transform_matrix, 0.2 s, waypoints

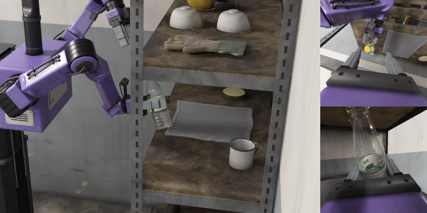R 545 -81 192, 91 -30 29, -35 -93 13, 59. L 405 11 371, 43 -27 -86, 17 96 -22, 70. Camera 829 -1755 979, -15 89 -43, 98 18 2
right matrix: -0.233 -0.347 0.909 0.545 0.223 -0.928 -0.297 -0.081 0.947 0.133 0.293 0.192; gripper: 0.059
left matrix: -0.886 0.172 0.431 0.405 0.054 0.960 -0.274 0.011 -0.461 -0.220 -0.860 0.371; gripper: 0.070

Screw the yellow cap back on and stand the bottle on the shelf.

right matrix: -0.137 -0.474 0.870 0.564 0.158 -0.877 -0.453 -0.128 0.978 0.076 0.195 0.170; gripper: 0.054
left matrix: -0.886 0.172 0.430 0.401 0.054 0.961 -0.272 0.013 -0.460 -0.218 -0.861 0.378
